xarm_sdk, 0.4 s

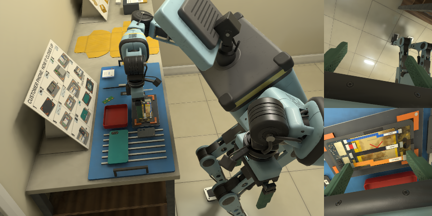R 447 -138 871, -1 1 -100, 18 98 1, 102. L 279 425 1067, 0 0 -100, 0 -100 0, 110. Base. Camera 557 736 1662, -17 -72 -68, -96 27 -4
right.set_servo_cartesian([446.7, -138.4, 871.1, 179.4, -0.5, 169.9])
right.set_gripper_position(787)
left.set_servo_cartesian([278.8, 425.4, 1066.7, -180.0, 0.0, 0.0])
left.set_gripper_position(850)
base.move(0.0, 0.0, 0.0)

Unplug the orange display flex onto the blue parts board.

right.set_servo_cartesian([446.9, -138.2, 878.2, 180.3, -0.3, 169.9])
right.set_gripper_position(755)
left.set_servo_cartesian([278.9, 425.4, 1066.6, -180.0, 0.0, 0.0])
base.move(0.0, -0.2, 0.0)
